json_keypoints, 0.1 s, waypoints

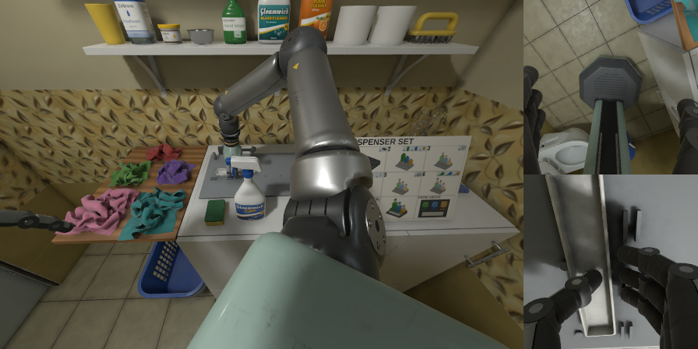R 489 -531 883, -1 2 -100, -58 82 2, 16, tips 0 -18 145, 23 15 146, 0 16 146, -23 16 146. L 485 29 1132, 0 0 -100, 0 -100 0, 126, tips 0 76 145, 23 -74 147, 0 -74 147, -23 -74 147. Base. Head -61 42. Camera 96 -75 1409, 36 -64 -68, -87 -49 0
{"right": {"points": [490.6, -533.7, 1003.1, 499.7, -545.8, 882.7, 479.1, -516.5, 883.5], "thumb": [0.0, -17.7, 144.8], "index": [23.0, 15.4, 146.4], "middle": [0.0, 15.8, 146.2], "ring": [-23.0, 15.8, 146.4]}, "left": {"points": [485.1, 28.6, 1251.6, 484.8, -44.2, 1131.5, 484.8, 101.9, 1131.7], "thumb": [0.0, 75.7, 144.9], "index": [23.0, -74.0, 146.6], "middle": [0.0, -74.0, 146.6], "ring": [-23.0, -74.0, 146.6]}, "base": [0.0, 0.0, 0.000], "head": [-1.056, 0.741]}

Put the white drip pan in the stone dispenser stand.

{"right": {"points": [489.9, -532.5, 1002.8, 496.4, -541.2, 882.5, 481.1, -519.1, 883.1], "thumb": [0.0, -13.2, 144.8], "index": [23.0, 11.4, 146.4], "middle": [0.0, 12.3, 146.2], "ring": [-23.0, 11.5, 146.8]}, "left": {"points": [484.7, 28.8, 1251.7, 484.6, -44.2, 1131.6, 484.6, 101.9, 1131.8]}, "head": [-1.047, 0.738]}
